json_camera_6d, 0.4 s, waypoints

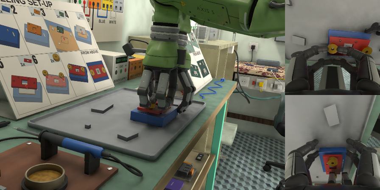R 59 23 746, -14 98 12, 91 18 -38, 72, tips 18 -44 147, 18 44 146, -18 45 146, -18 -45 146. L 34 29 641, -8 97 24, 36 -20 91, 17, tips 18 17 131, 18 -17 131, -18 -6 130, -18 6 130. Base. Camera 222, 8 -97 -24
{"right": {"position": [0.059, 0.023, 0.746], "rotation": [0.398, -0.053, 0.916, 0.906, 0.179, -0.383], "gripper": 0.072, "thumb": [0.018, -0.044, 0.147], "index": [0.018, 0.044, 0.146], "middle": [-0.018, 0.045, 0.146], "ring": [-0.018, -0.045, 0.146]}, "left": {"position": [0.034, 0.029, 0.641], "rotation": [-0.931, -0.157, 0.329, 0.356, -0.199, 0.913], "gripper": 0.017, "thumb": [0.018, 0.017, 0.131], "index": [0.018, -0.017, 0.131], "middle": [-0.018, -0.006, 0.130], "ring": [-0.018, 0.006, 0.130]}, "base": [0.000, 0.000, 0.000]}

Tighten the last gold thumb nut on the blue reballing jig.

{"right": {"position": [0.059, 0.022, 0.746], "rotation": [0.394, -0.054, 0.917, 0.908, 0.179, -0.380], "gripper": 0.072, "thumb": [0.018, -0.044, 0.146], "index": [0.018, 0.044, 0.146], "middle": [-0.018, 0.005, 0.137], "ring": [-0.018, -0.005, 0.137]}, "left": {"position": [0.031, 0.029, 0.638], "rotation": [-0.852, -0.192, 0.487, 0.517, -0.165, 0.840], "gripper": 0.002, "thumb": [0.018, 0.001, 0.122], "index": [0.016, 0.006, 0.116], "middle": [-0.018, 0.013, 0.115], "ring": [-0.018, -0.014, 0.115]}, "base": [0.000, 0.000, 0.000]}
